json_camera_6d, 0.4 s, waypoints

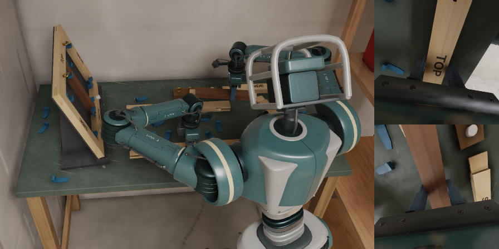R 191 -130 1750, -4 74 67, 5 -67 74, 41. L 7 86 1543, -4 74 67, 13 67 -73, 42. Base. Camera 1149, 4 -74 -67
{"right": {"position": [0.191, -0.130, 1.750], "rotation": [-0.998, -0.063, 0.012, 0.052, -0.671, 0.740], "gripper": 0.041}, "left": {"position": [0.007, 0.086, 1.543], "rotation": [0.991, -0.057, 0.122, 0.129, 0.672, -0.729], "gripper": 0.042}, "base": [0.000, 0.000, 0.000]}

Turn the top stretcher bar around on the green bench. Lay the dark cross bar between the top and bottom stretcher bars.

{"right": {"position": [0.191, -0.130, 1.750], "rotation": [-0.998, -0.064, 0.011, 0.052, -0.671, 0.740], "gripper": 0.032}, "left": {"position": [0.006, 0.110, 1.565], "rotation": [0.992, -0.051, 0.118, 0.121, 0.673, -0.730], "gripper": 0.032}, "base": [0.000, 0.000, 0.000]}
